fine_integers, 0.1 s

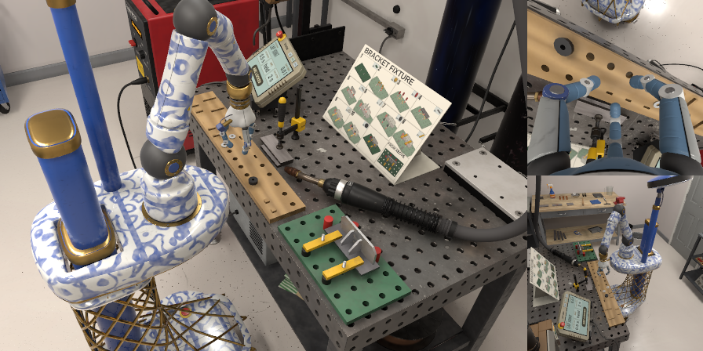R 351 169 96, -1 -1 -100, 10 100 -1, 49, tips 0 -33 146, 28 16 147, -28 17 147. Base. Camera -161 -922 1031, 36 66 -66, 88 -47 0
35055,16871,9564,-1534,-31280,208,4940,0,-3282,14635,2808,1632,14660,-2829,1660,14681,0,0,0

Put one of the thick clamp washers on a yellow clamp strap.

34621,23496,9372,-1731,-31216,26,4951,0,-3258,14641,2814,1642,14654,-2843,1657,14675,0,1,0
